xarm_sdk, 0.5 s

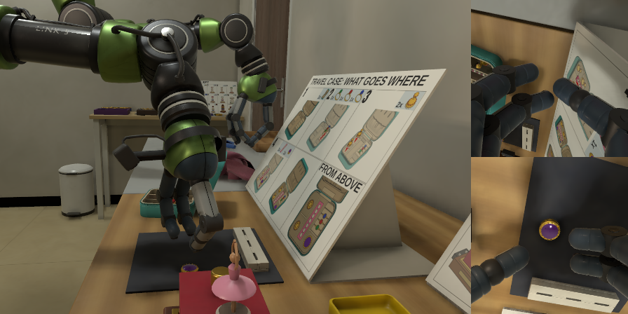R 552 -218 846, 0 0 -100, -55 84 0, 30, tips 0 -24 129, 12 23 130, -12 23 131. L 607 165 923, -16 -25 -96, 94 26 -23, 5, tips 0 12 145, 12 -18 147, -12 -2 143. Base. Camera 633 -632 1040, -6 98 -20, 100 7 3
right.set_servo_cartesian([551.9, -218.0, 846.0, 179.9, 0.0, -147.0])
right.set_gripper_position(205)
right.move_thumb(0.0, -24.5, 129.3)
right.move_index(11.5, 22.9, 130.4)
right.move_middle(-11.5, 23.2, 130.7)
left.set_servo_cartesian([606.6, 165.2, 922.6, -166.6, 10.8, 107.8])
left.set_gripper_position(33)
left.move_thumb(0.0, 11.9, 145.2)
left.move_index(11.5, -17.7, 146.7)
left.move_middle(-11.5, -2.5, 142.6)
base.move(0.0, 0.0, 0.0)

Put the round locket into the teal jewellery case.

right.set_servo_cartesian([552.7, -217.9, 805.5, 180.0, 0.1, -146.9])
right.set_gripper_position(207)
right.move_thumb(0.0, -24.5, 129.2)
right.move_index(11.5, 23.0, 130.2)
right.move_middle(-11.5, 23.2, 130.0)
left.set_servo_cartesian([606.9, 165.1, 922.5, -166.5, 10.8, 107.8])
left.move_thumb(0.0, 12.1, 145.3)
left.move_index(11.5, -17.8, 146.7)
left.move_middle(-11.5, -2.6, 142.5)
base.move(0.1, 0.1, 0.0)
